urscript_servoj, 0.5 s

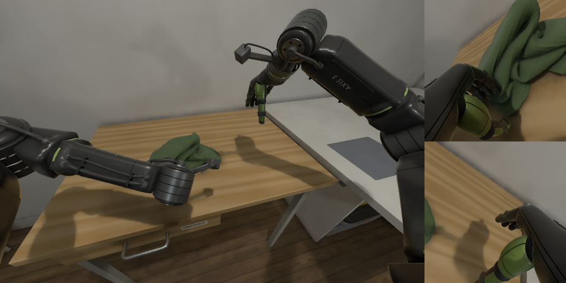R joints 103 42 -67 98 -107 98 -129, 523 -191 1000, 0 0 -100, 100 0 0, 96, tips 15 -12 123, 21 106 124, 4 106 125, -13 107 122, -28 104 102. L joints 103 23 -104 128 54 -108 127, 428 90 811, 21 10 -97, -89 -40 -24, 46, tips 15 -16 125, 21 -78 126, 4 -77 126, -13 -78 121, -27 -80 110. Torso joints 228. Base. Head -6 38. Camera 108 -10 1210, 79 -8 -61, -11 -99 0
servoj([1.7930, 0.7360, -1.1712, 1.7049, -1.8655, 1.7122, -2.2562]) # right
rq_move(0) # right
set_thumb([0.015, -0.012, 0.123]) # right
set_index([0.021, 0.106, 0.124]) # right
set_middle([0.004, 0.106, 0.125]) # right
set_ring([-0.013, 0.107, 0.122]) # right
set_little([-0.028, 0.104, 0.102]) # right
servoj([1.7994, 0.3951, -1.8212, 2.2383, 0.9468, -1.8780, 2.2127]) # left
rq_move(132) # left
set_thumb([0.015, -0.016, 0.125]) # left
set_index([0.021, -0.078, 0.126]) # left
set_middle([0.004, -0.077, 0.126]) # left
set_ring([-0.013, -0.078, 0.121]) # left
set_little([-0.027, -0.080, 0.110]) # left
set_torso([0.228])
set_base([0.000, 0.000, 0.0000])
set_head([-0.1073, 0.6555])

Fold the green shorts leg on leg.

servoj([1.7878, 0.7376, -1.1730, 1.7079, -1.8683, 1.7079, -2.2547]) # right
servoj([1.8355, 0.3657, -1.9190, 2.2269, 0.9438, -1.8102, 2.2794]) # left
rq_move(133) # left
set_index([0.021, -0.077, 0.126]) # left
set_middle([0.004, -0.078, 0.125]) # left
set_ring([-0.013, -0.077, 0.121]) # left
set_torso([0.230])
